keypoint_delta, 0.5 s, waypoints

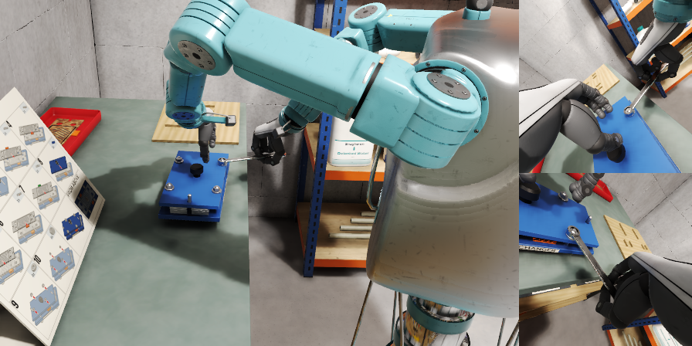R 46 595 1114, 0 100 1, -65 0 76, 0, tips 17 42 106, 20 51 108, 6 45 63. L -93 526 1041, 8 98 17, 0 17 -99, 39, tips 15 -20 124, 25 -73 125, 6 -74 125. Base. Camera 635, 2 49 87, 100 -5 0

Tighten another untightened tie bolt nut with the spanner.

R500500500502500496497500503t501507496i501492495m500500500 L516517543541491485508509472t500501500i500500500m501500500 B500500500
